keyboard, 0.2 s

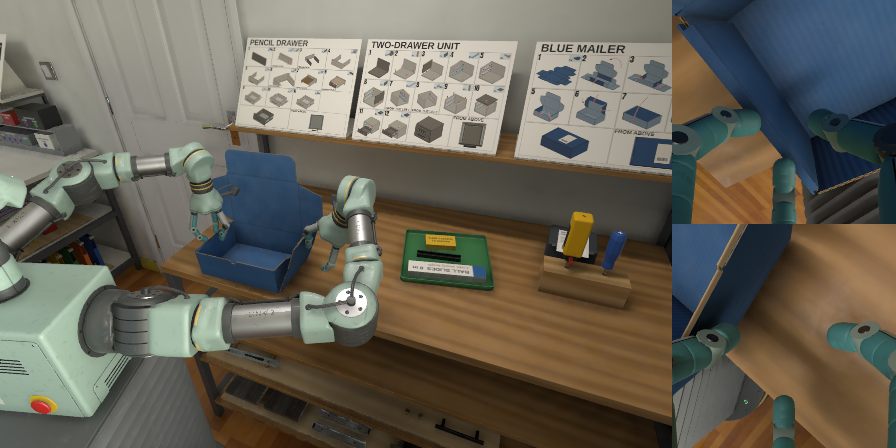R -61 620 841, -37 87 31, 84 46 -28, 69, tips 0 -43 147, 37 21 147, -37 21 147. L -393 640 980, 0 100 0, 90 0 -43, 40, tips 0 28 146, 24 -14 146, -24 -14 146. Base. Camera 738, -2 53 84, 100 4 0

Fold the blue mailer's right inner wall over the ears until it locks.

R> a28 r1 w12 k3 j1 L> z9
